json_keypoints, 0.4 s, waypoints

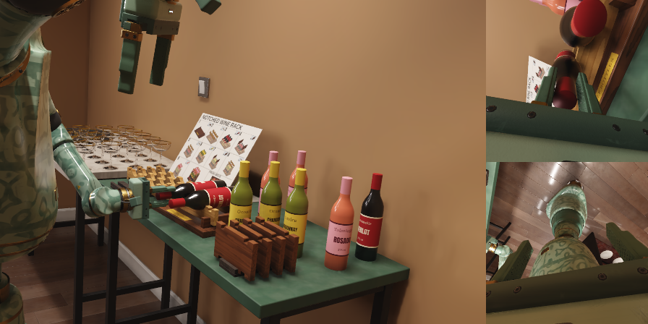R 277 -269 451, -9 12 -99, -48 -88 -6, 110. L 454 363 88, 98 20 4, 3 1 -100, 29. Base. Camera 182 -1029 495, 32 93 -20, 95 -31 9
{"right": {"points": [288.8, -283.4, 569.5, 308.5, -211.5, 455.2, 246.5, -325.5, 446.8]}, "left": {"points": [336.4, 338.5, 83.1, 454.7, 363.0, 63.0, 453.0, 362.3, 112.2]}, "base": [0.0, 0.0, 0.000]}

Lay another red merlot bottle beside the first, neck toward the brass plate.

{"right": {"points": [288.4, -283.9, 569.5, 308.2, -212.0, 455.2, 246.2, -325.9, 446.7]}, "left": {"points": [336.1, 337.4, 83.6, 455.0, 362.8, 49.3, 451.9, 361.0, 128.3]}, "base": [-0.2, -0.4, 0.001]}
